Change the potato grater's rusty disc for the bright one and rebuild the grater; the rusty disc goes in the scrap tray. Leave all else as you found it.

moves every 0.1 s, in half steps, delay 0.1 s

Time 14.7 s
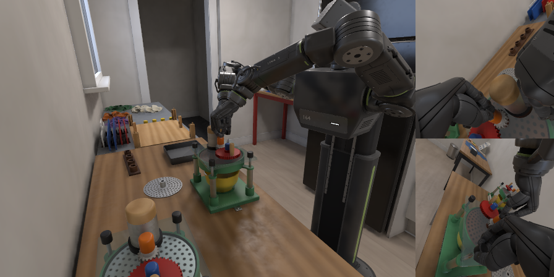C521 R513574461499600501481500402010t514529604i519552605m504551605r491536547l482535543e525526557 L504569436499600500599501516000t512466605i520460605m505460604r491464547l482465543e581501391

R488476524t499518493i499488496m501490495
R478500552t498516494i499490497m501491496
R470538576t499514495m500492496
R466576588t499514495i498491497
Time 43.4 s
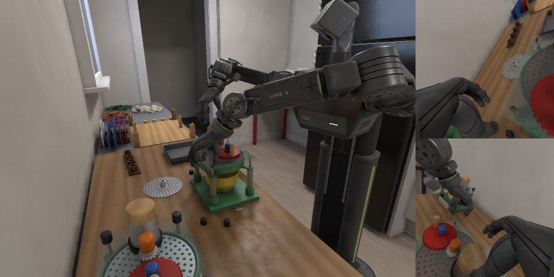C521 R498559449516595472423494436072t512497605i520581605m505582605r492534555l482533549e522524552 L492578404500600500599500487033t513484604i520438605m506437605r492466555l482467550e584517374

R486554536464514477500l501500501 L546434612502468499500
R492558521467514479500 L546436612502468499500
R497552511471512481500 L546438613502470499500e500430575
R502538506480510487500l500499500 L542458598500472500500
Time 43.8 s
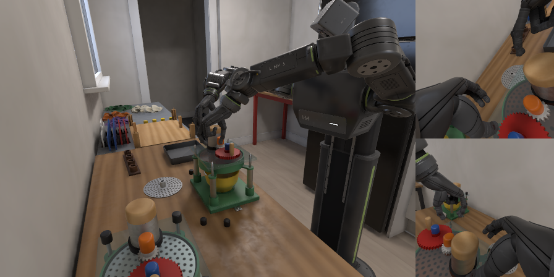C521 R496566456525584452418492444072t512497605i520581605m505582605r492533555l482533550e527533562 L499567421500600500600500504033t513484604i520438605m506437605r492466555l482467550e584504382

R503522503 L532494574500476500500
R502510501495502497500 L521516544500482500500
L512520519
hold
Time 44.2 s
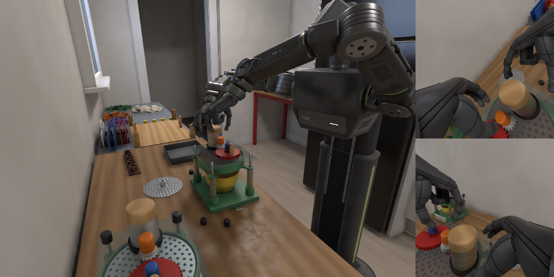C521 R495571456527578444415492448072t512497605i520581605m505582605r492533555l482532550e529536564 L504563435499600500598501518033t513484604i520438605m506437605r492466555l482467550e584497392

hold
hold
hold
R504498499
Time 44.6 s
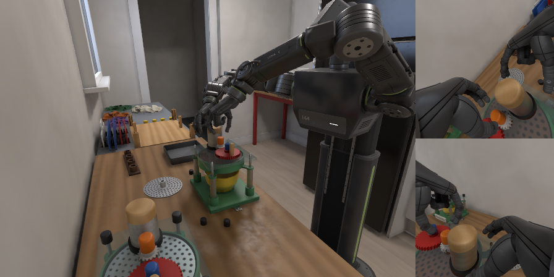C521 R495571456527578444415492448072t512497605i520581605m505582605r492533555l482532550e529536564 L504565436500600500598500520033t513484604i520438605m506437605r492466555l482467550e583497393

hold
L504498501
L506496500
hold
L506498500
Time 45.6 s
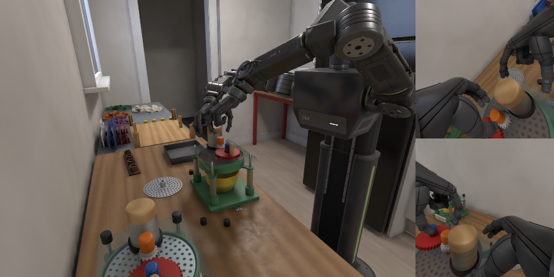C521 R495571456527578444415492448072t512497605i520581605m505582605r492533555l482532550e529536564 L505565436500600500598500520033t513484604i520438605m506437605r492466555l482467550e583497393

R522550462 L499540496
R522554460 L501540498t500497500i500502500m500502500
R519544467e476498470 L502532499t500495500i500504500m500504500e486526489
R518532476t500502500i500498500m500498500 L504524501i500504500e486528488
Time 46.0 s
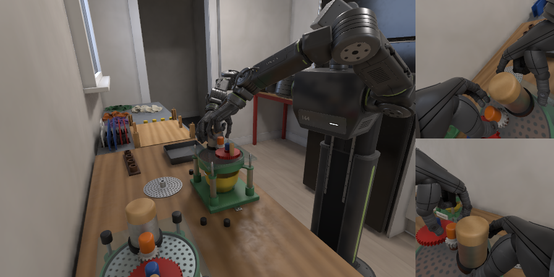C521 R498579451527578444415492448072t512497605i520581605m505582605r492533555l482532550e526537560 L504571436500600500598500520031t513482604i520439605m506438605r492466555l482467550e582499393

R512518486t500508500i500492500m500492500 L504514499t500496500i500504500m500504500
R508510491t500511500i500489500m500489500 L504508499t500496500i500504500m500504500
Rt499511500i500489500m500488500 Li500504500m500504500
Rt499503500i500501500m500499500 Lt500497500i500504500m500504500
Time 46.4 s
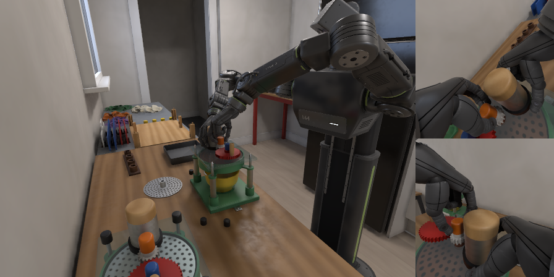C521 R500582448528578444415492448057t514504605i520572605m505576606r492533555l482532550e523536558 L505573436500600500598500520021t513477604i520444605m506443605r492466555l482467550e580502392

Rt499510500i499499500m500495499r500501498l500501499 Lt500501500i499500500m499500500
R504506499t499519499i499495500m500491499r500500497l501500498 Lt501492498i499503499m499503499r500500499
Rt499521499i499492500m500489499l501500498 Lt502483495i499507498m499507497r500500497l500500498
Rt499523497i499489499m499485498r500500498l501500498 Lt502479493i499510497m500510496l501500498
R501506498r500500498l500500498 Li499510497
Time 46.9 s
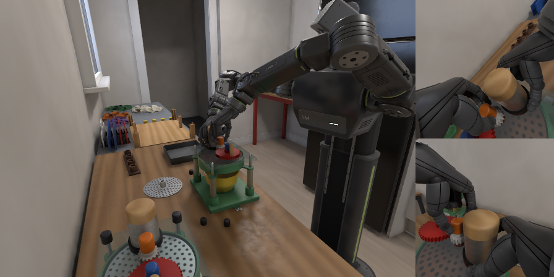C521 R500582448527578444415492448054t515507605i520571606m506575605r492533553l483533548e523536557 L505574436500600500598500520017t513475604i520445605m505445605r492466554l482467549e580502392

Rr500500498l500500498 Lt502480493i499511497m500511496r500500498l501499498
Rt498523497r500500498l500500498 Lt501487496i499508498m500507498r500500498l500500498
Lr500500498l500500498
Rr500500498l500501498 Lt502480493i498511497m500510496r500500498l500500498
L502496499t503479492i498511496r500500498
L502494499t503477491i498513496m499512495r500499498l500499498
Rr500501499l500501499 L504490499r500499498
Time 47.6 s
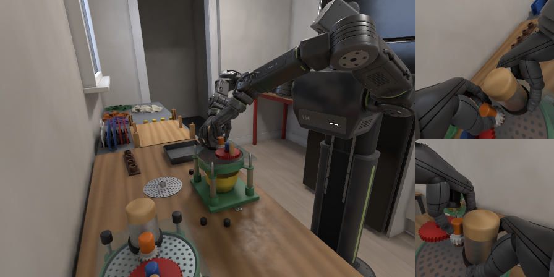C521 R500582448527578443415492448053t515507605i520569605m505575605r492533549l482534544e523536557 L505574436500600500598500520016t513475604i520446605m506445605r492466549l482466545e580502392

L504488499t503474489i498514495m499513494
L504482499t504471487i498516494m500515493r500499499l500499499
L504480501t504469485i497517493m500516492
Rt497523496i500491499r499501499 L504476501
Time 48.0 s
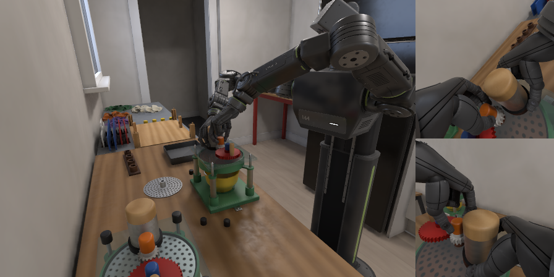C521 R499582448528578443415492448053t515506605i520569605m505574605r492534548l482535543e523536557 L505573436500600500598500520015t513474604i521446605m504446605r492465548l482465543e580502391

L504486499
Lt503472488i498516494m500514494r499499499
Lt502478492i499513496m500511496
hold
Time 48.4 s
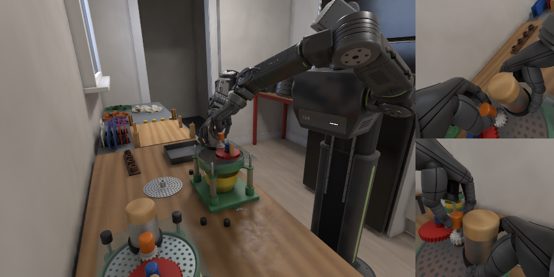C521 R500582448527578443415492448053t515507604i520569605m505574605r491535547l482535543e523536557 L505570436500600500598501520015t513474604i519446605m505446605r492464547l482465543e581501391

Lm500511495
Lt503477491
L502494499t502479492i498511496m500510496
L502470499t502483494i498509497m500508497
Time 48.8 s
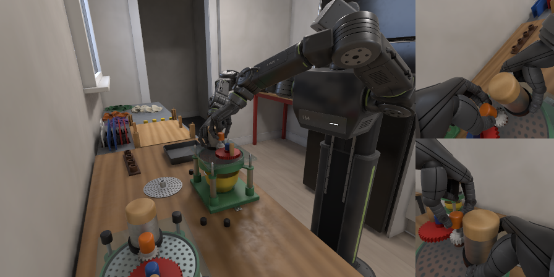C521 R500582448527578443415492448053t515507604i520569605m505574605r491535547l482535543e523537557 L505570436500600500598501520016t512475604i521447605m505446605r491464547l482465543e581501391

L505442496500502500500t502485495i498508497m500507497
L517420487500516500500t502487496i498507498m500506498
L534420475500530500500t501488497i499506498m499505498e548478450
L558460472500542500500t501489497e555490431
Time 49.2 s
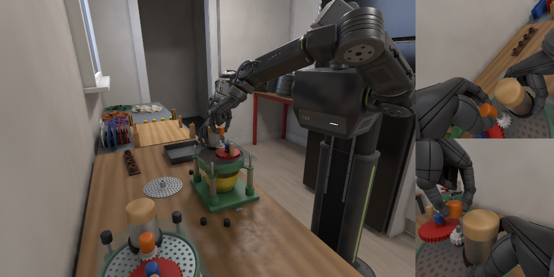C521 R500582448527578443415492448053t515507604i520569605m505574605r491535547l482535543e523537557 L505563435500600500598500518016t513475604i520446605m506446605r491464547l482465543e583499390

L576510483500548500500e550506429
L575554515502552499500t501487496e526522446
L563580542502552499500t501486496i498507498m500506498
L540598544501548498500t501487496
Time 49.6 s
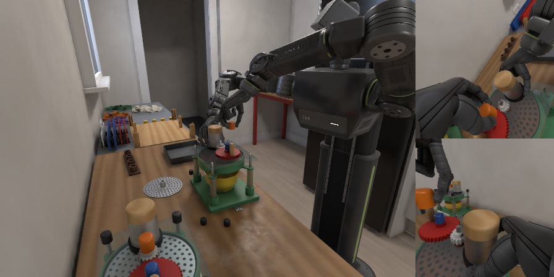C521 R500582448527578443415492448053t515507604i520569605m505574605r491535547l482535543e523537557 L515561433499600500600501493017t513475604i520446605m505446605r491464547l482465543e591498379

L521604529499540498500t501490498i499505499m500504499
L510590514500526500500t500497499i500502499m500501499
L506568505t500501500i501500500m500499500
Rt496523497m500486498r500501500 L504538501t500501500i500499500m500499500
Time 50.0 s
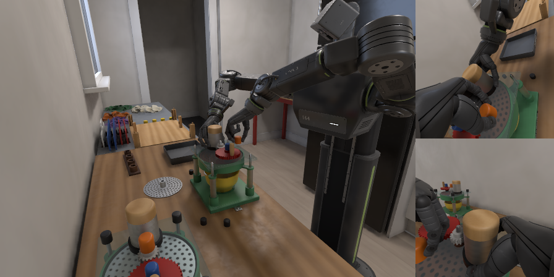C521 R499582448527578443415492448053t515506604i520569605m505574605r491535547l482535543e523537557 L520576439500600500595500470017t513476605i520446605m505446605r491464547l482465543e588506377

L504518499t500501500i500498500m500498500
Lt500502500i500497500m500498500
Lt500506500i500494500m500495500r500501501l500501501
Lt500506500i500494500m500494500
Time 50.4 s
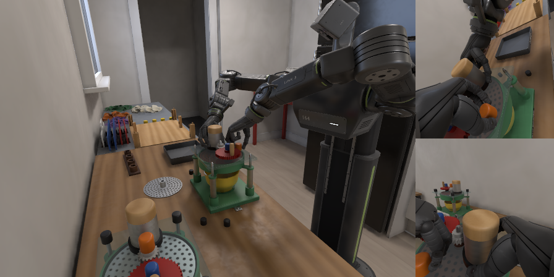C521 R500582448527578443415492448053t515506604i521569605m506574605r491536547l482535543e523537557 L520581439499600500595501468022t512478605i520443605m505443605r491464547l482465543e586509376

Lr500502505l501502504
Lr500501503l501501503
L502486499r500501506l501501505e504488505
L502464499e510476505
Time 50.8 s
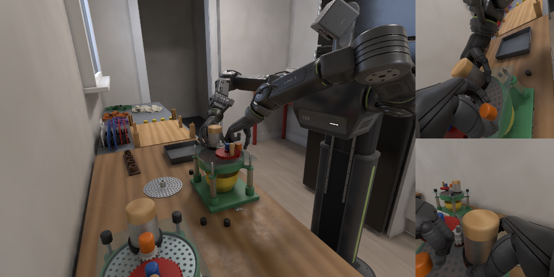C521 R500582448527578443415492448053t515506604i521569605m506574605r491536547l482535543e523537557 L520581439499600500595501468033t512483605i520438605m505438605r491466550l482467546e586509376

L498442492500496500500r500500504l500500503e518468503
L491426478500488500500e525466499
L480430462500478500500l500500501e523470499
L470446448500468500500e516476504
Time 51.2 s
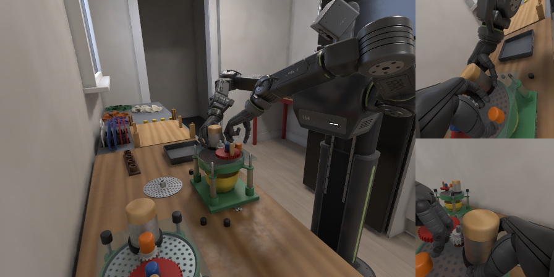C521 R500582448527578443415492448053t515506604i521569605m506574605r491536547l482535543e523536557 L520574438499600500595501470034t512484605i520438605m505437605r491466555l482467550e589505376

L458462456500460500500t500503500i500497500m501497500
L448474478500456500500
L443486505500454500500
L443500525500454500500m500499500
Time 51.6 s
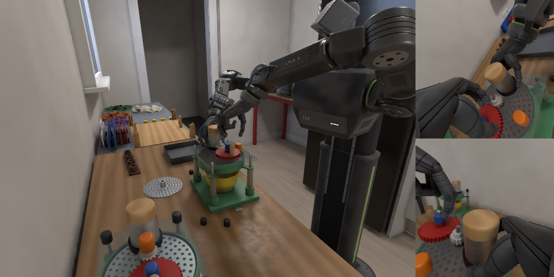C521 R500582448527578443415492448053t515506604i521569605m506574605r491536547l482535543e523537557 L513567431500600500599500489038t512486605i520435605m505435605r491466555l482467550e590502378

L455514530501458502500
L471528523501464502500
L487528512501474502500
hold
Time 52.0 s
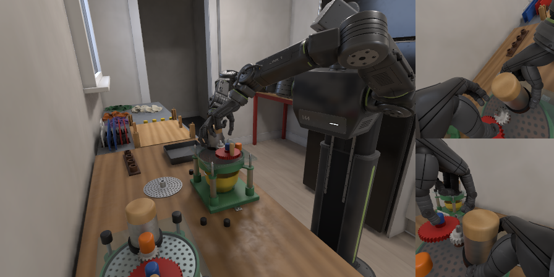C521 R499582448527578443415492448053t515506604i521569605m506574605r491536547l482535543e523537557 L505568435500600500599500513039t512487605i520435605m506434605r491466555l482467550e582502388

L500508500
hold
hold
hold
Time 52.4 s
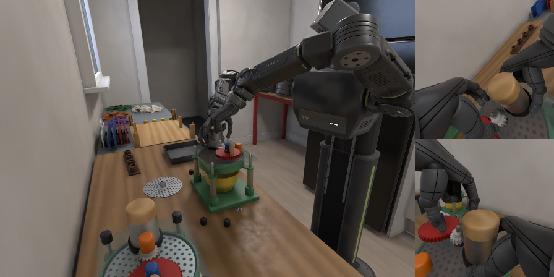C521 R500582448527578443415492448053t515506604i521569605m506574605r491536547l482535543e523537557 L504570436500600500598500520039t512487605i520435605m506434605r491466555l482467550e581502390

L504516499e494502508
L503532497
L503542497
L503542497500500500500t500497500i500503500m500503500e486528494
L501534498t500491500i500508500m500509500
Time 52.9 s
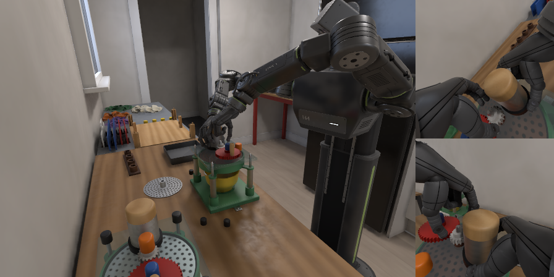C521 R500582448527578443415492448053t515506604i521569605m506574605r491536547l482535543e523537557 L505574436500600500598500519039t512487605i520435605m506434605r491466555l482467550e580503391

L502526499t500488500i500512500m500512500
L502516499t500488500i500512500m500512500
Lt501499499i499500499m500500499
Lt502494498i499500499m500501498r500500498l501500499
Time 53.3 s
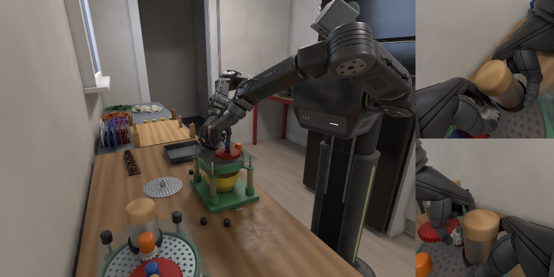C521 R500582448527578443415492448053t515506604i521569605m506574605r491536547l482535543e523536557 L504579436499600500598500520024t512480605i521444606m506443606r491466555l482467550e578506390

Lt502489496i499502498m499503497l501500498
Lr500500497
Lt501489498i499506499m500506499l501500498
Lr500500498l501500498
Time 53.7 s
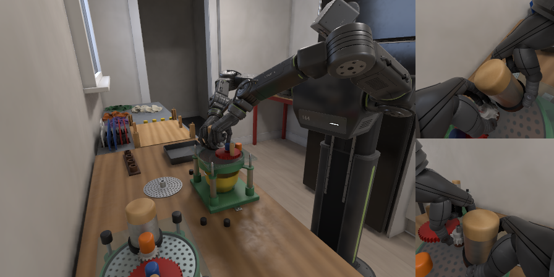C521 R500582448527578443415492448053t515506604i521569605m506574605r491536547l482535543e523536557 L505579436499600500598501519024t513478604i520442605m505442604r491466553l482467548e578507390

Lr500500498l500500498
L504488499r500500498l500500498
L504462499
L501426498500502500500t500489497r500500498l500500498
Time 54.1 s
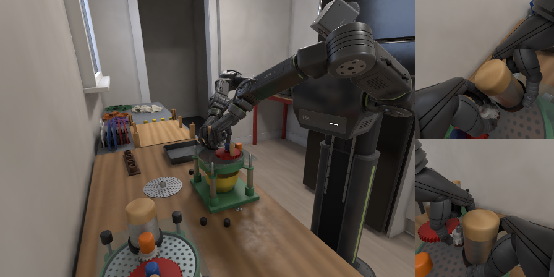C521 R500582448527578443415492448053t515506604i521569605m506574605r491536547l482535543e523536557 L505579436500600500598500520024t513479604i520442605m505442605r492466551l482467546e578507390

L501390496500506500500e530458495
L489382478500510500500
L466398450500516500500r500499498l500499499
L441436451500520500500
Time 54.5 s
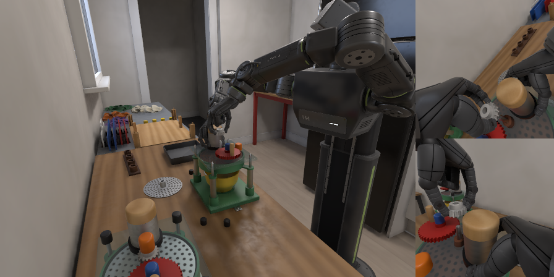C521 R500582448527578443415492448053t515506604i521569605m506574605r491536547l482535543e523537557 L504563434500600500599500516024t512479604i520442605m505442605r492466549l482467544e582501389

L418476485500522500500
L422524517500522500500
L445576527501522502500e452562527
L474612516501522502500e464562506
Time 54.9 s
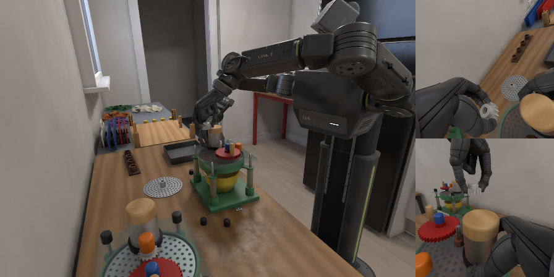C521 R499582448527578443415492448053t515506604i521569605m506574605r491536547l482535543e523536557 L492559432501600500600499504024t512479604i520442605m505442605r492465548l482466543e579506389

L493626504501518502500
Rt494523497m499486499 L501612502501514502500t500494499i500503499m500503499r500499500
L502584501t501500500i500501500m500501500r500500499
L502552501t500501500i500499500m500499500r500501500
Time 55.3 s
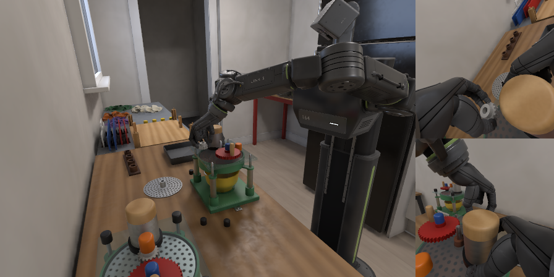C521 R500582448527578443415492448053t515506604i521569605m506574605r491536547l482535543e523536557 L489578433500600500600500495024t512479604i520442605m505442605r492465548l482466543e574516390

Lt500501500i500498500m500498500r500501500
L504510499t500502500i500497500m500497500
Lt500502500i500497500m500497500
Lt500508500i500494500m500493500r500500502l500501502
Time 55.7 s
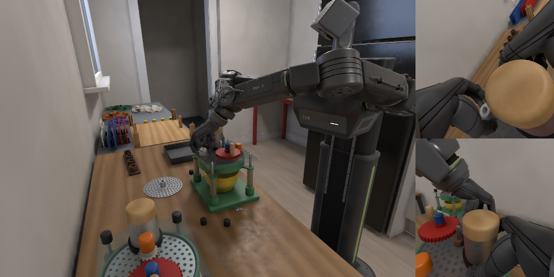C521 R500582448527578443415492448053t515507604i521569605m505574605r491536547l482535543e523536557 L489582433499600500600501494028t512480604i520440605m505440605r492466548l482466543e573519389

Lt500509500m500492500r500499504l500501504
Lt500510500i499496500m500493500r500500504
L502500499t500508500i499497500m500495500r500500502
L503480497t500506500r500500502l501500501
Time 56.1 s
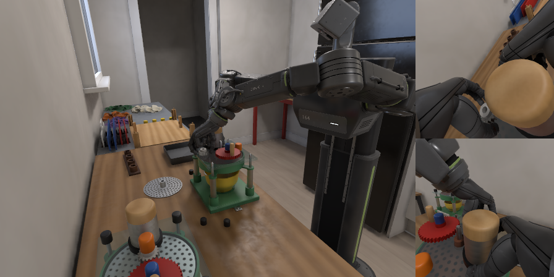C521 R500582448527578443415492448053t515507604i521569605m506574605r491536547l482535543e523536557 L489582433499600500600501494040t512487604i520435605m505433605r492466552l482467547e573519389

L507452496m500501500r500500502l501500501
L521418487500502500500t500499500m500503500l500500501e525456486
L544402479500504500500t500497500i500501500r500500502l500500501e541442471
L575416463500506500500t500496500m500502500l500500501e561440446
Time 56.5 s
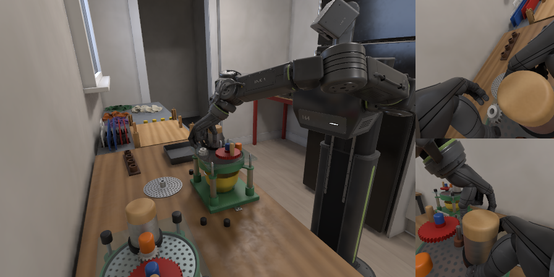C521 R499582448527578443415492448053t515506604i521569605m506574605r491536547l482535543e523536557 L491574432499600500600501493045t512490604i520433605m505433605r492466554l482467548e575516388

L596442452500506500500i500502500m500502500r500500502l500500502e574450428
L598472452499506498500t500495500i500505500m500505500e574464428
L585490458
L557498473499504498500t500496500i500504500m500504500
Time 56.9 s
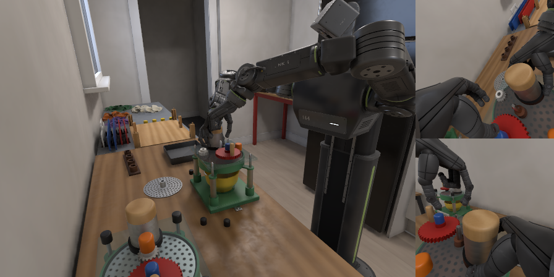C521 R500582448527578443415492448053t514506604i521569605m505574605r491536547l482535543e523537557 L505565425499600500599501490036t512486604i519437605m505437605r492466556l482467550e586507378

Lt500500501i501500500m500500501
L513500494t500496500i500502500m500502500r500500499l501500499
Lt500499500i500501500m500501500r500501500l501500500
Lt500497500i500502500m500503500
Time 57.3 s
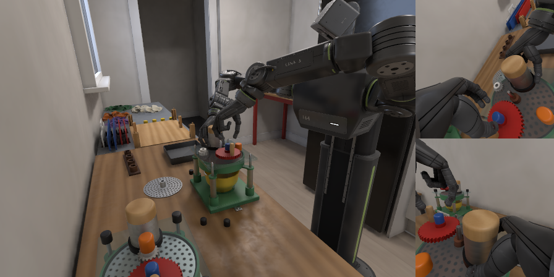C521 R500582448527578443415492448053t514506604i521569605m505574605r491536547l482535543e523537557 L510565423499600500599501489030t513482604i520439605m505439605r492466555l482467550e591506374

Lt500499500i501500500m500500499
L503508497i500499500m500499500
L503522495i500499500m500499500r500499500
L503534495
L503538497
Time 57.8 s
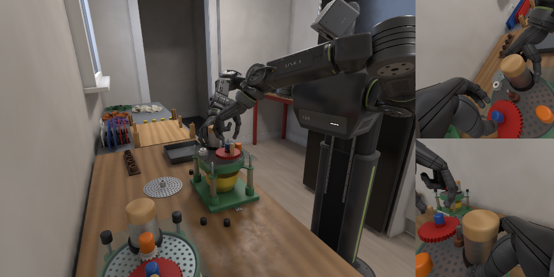C521 R500582448527578443415492448053t514506604i521569605m505574605r491536547l482535543e523537557 L510567423500600500599500489029t513481604i520439605m505440605r492467556l483467550e591506373

L502534499t500496500i500505500m500505500
L502528499
L502520499t500496500i500505500m500505500
Lt500496500i500505500m500505500
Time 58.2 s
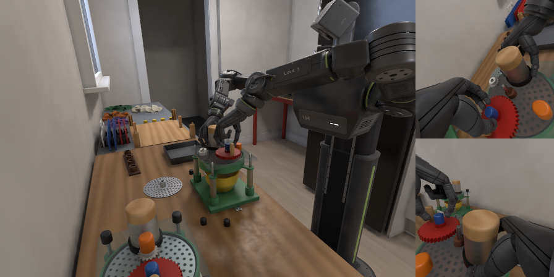C521 R500582448527578443415492448053t514506604i521569605m505574605r491536547l482535543e523537557 L510572422500600500599500489022t513478604i520443605m505443605r492466556l483467550e589509373

Li500505500m500505500
Lt500497500i500505500m500505500
Lt500496500m500500499
Lt500499500i500501500m500501500
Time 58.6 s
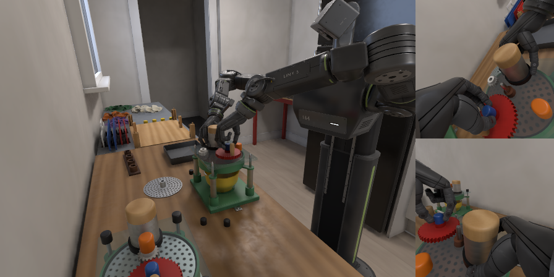C521 R500582448527578443415492448053t515506604i521569605m506574605r491536547l482535543e523536557 L510574422500600500599500489014t513474605i520448606m505448606r492466556l483467550e589510373

Lt500492498i499505498m500505498r500500499l500500499
Lt501486495i498508497m500509497r500500497l500500498
Lt501486495i498509497m500509496
Lr500500498l500500498
R502504499 Lr500500498l501500498
R502492499 L504488499r500500498
R502476499 L504476499r500500498l500500498
R502456499t497523497 L504456499t501485495r500500498l500500498e509480503
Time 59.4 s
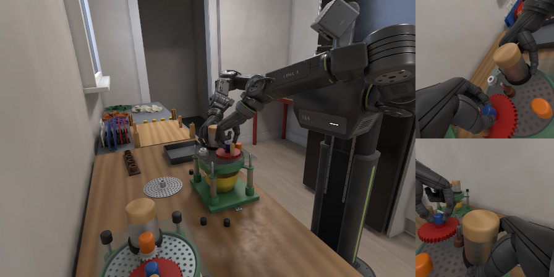C521 R500582448528578444415493448053t513506604i521569605m505574606r491536547l482535543e523536557 L510574422500600500599500489011t513473604i520449605m506449605r492466552l483467547e589510373

R504438501 L504438499t501483493i498510496m499509496r500500498e512474505
R506420500 L506420498t501481493i498511496m499510496r499500498l500500498e516468506
R508406500 L507408496t501480492r499499498e518470505
R512400490 L509400489l500499499e525470499
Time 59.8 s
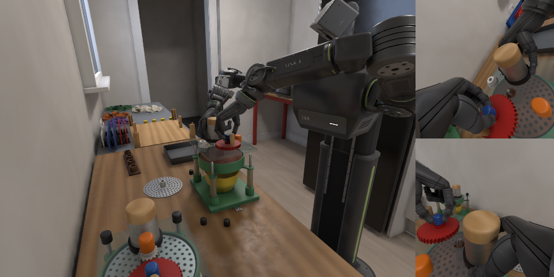C521 R499572448527578444415493448052t512507604i521569605m505574606r491536547l482535543e524534558 L510564422500600500599500489010t513473604i520450605m505449605r492466549l482467544e591506373

R519402480500500500500t501523497 L514402477500502500500m499510495r500499499l500499499e529476491
R532420459500502500500 L525420457500504500500e541486475
R543444441500504500500 L536444437500506500500e549500460
R551476426498506501500 L544474422502506499500e556512450
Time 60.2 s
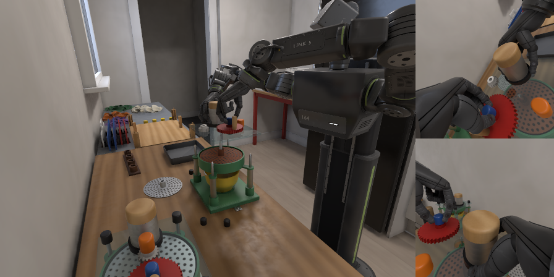C521 R502558444527578444414493449052t513507604i521569605m504574606r491536547l482535543e524529556 L512550418500600500599500487010t513472604i520450605m504450605r492465548l482466543e596501372

R553504419498506501500 L548502415502506499500r500499499l500499500
R555524419498506501500 L548522415500508500500
R554536421498506501500 L546534417
R554542421498506501500e462498407 L546540417500506500500
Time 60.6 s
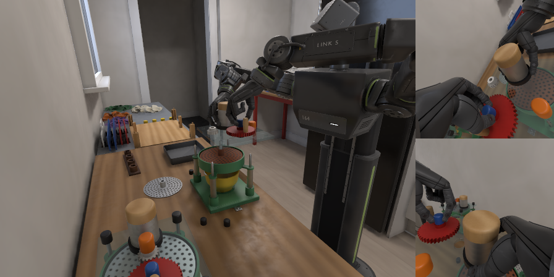C521 R510559431525578443412493452052t513507604i521569605m504574606r491536547l482535543e518524545 L519551405499600500599501484010t513472604i520450605m504450605r492464547l482465543e606504363

R554544423498506501500e465504398 L547542419500506500500
R554544423500506500500e469508395 L547542419500508500500
R554544423500506500500e474514391 L547542419
R554546421500506500500e478518390 L547542419499506498500
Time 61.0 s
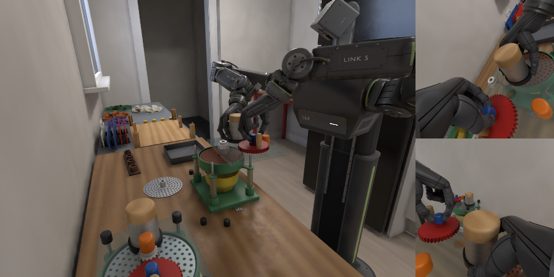C521 R518566419523578442411493456052t513507604i521569605m504574606r491536547l482535543e512524530 L526558392499600500598501480010t513472604i520450605m504450605r492464547l482465543e615511355

R552546422499506502500t501523497i499491499m501485497e485524386 L545542420499506498500
R552546424499506502500e491528386 L545542420500508500500
R552546424498506501500e497534386 L545544422500508500500
R552550428500506500500e503538391 L544548424500506500500
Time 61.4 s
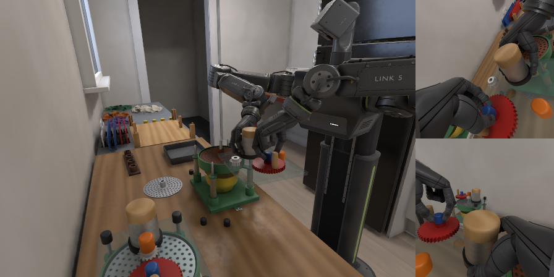C521 R526573406520578441409492459052t514507605i520569605m505574606r491536547l482535543e509527512 L533565379499600501597501476010t513472604i520450605m504450605r492464547l482465543e625518349

R548556431500506500500e509538397 L541554427498506499500
R544566439500506500500e513548404 L537562435498506499500
R540574444498506501500e517554411 L533570442498506501500
R532582455e516562428 L528578454500504500500
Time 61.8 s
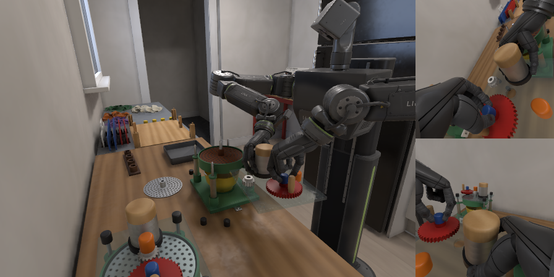C521 R533583394518578440408493462052t514507605i520569605m505574606r491536547l482535543e510533495 L539575367500600500596500473010t513472604i520450605m504450605r492464547l482465543e634525346

R525590465e516566443 L523586464e511528495
R516594478e513570461 L516590476e505534494
R511598488e512570471 L511594486e496532495
R505600496e513572481 L507596494
